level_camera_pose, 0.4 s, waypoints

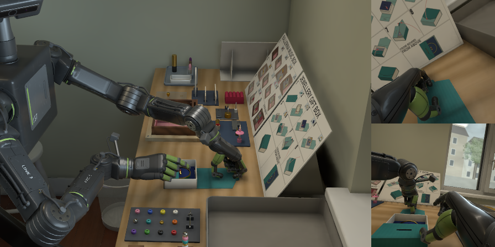R -28 830 1278, 69 62 38, 73 -61 -32, 46, tips 24 7 122, 15 92 126, 6 43 74, -9 40 66, -21 39 60. L 136 901 1344, -4 99 -13, -100 -4 -1, 16, tips 17 -25 107, 17 -69 108, 6 -43 75, -10 -40 66, -21 -39 59. Base. Camera 900, 0 46 89, 100 0 0
R493707569569562538573439468046t500500500i500500500m500500500r500500500l500500500 L534725586496599487400496499016t500500500i500500500m500500500r500500500l500500500 B500500500

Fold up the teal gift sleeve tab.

R493710570569563537573439468061t495485499m500501500r500500499 L537725586499599488400499499016t499500500
